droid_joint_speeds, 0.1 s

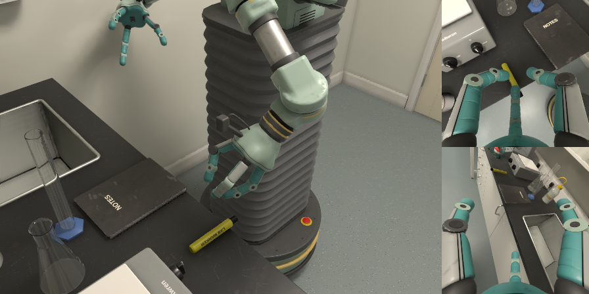R joints 31 56 -26 141 -129 62 -96, 434 -125 209, 52 75 -42, 82 -57 -1, 142, tips 0 -82 147, 71 41 147, -71 41 147. L joints 112 -1 131 104 -41 -85 5, 575 380 116, 62 -27 -74, -10 -96 27, 31, tips 0 30 145, 18 -10 143, -18 -10 143. Torso joints 431. Camera 930 786 648, -52 -58 -62, -74 67 -1

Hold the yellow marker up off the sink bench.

[0.00, 0.00, 0.00, 0.00, 0.00, 0.00, 0.00, 0.00, 0.000, 0.000, 0.000, 0.000, 0.000, 0.000, 0.000, 0.000, 0.000, -0.18, -0.21, -0.24, -0.49, -0.73, 0.29, 0.77, 0.65, 0.000, 0.000, 0.000, 0.000, 0.000, 0.000, 0.000, 0.000, 0.000, 0.000]
